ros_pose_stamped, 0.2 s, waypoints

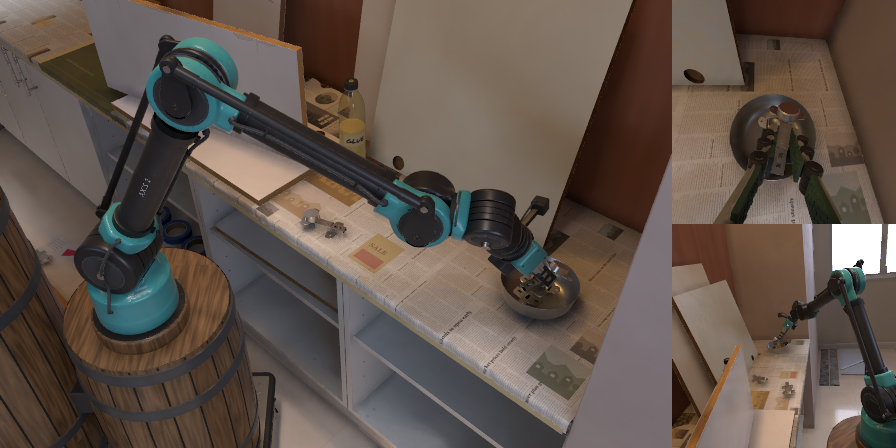R 1001 -131 85, 52 31 -80, 50 -86 0, 17. Camera 658 -960 948, -2 75 -66, 100 0 -4
pose: {position: {x: 1.0011, y: -0.1310, z: 0.0852}, orientation: {x: -0.915, y: -0.247, z: -0.307, w: 0.085}}
gripper: {position: 0.0171}

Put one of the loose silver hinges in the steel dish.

pose: {position: {x: 1.0066, y: -0.1371, z: 0.0779}, orientation: {x: -0.916, y: -0.246, z: -0.307, w: 0.083}}
gripper: {position: 0.0000}
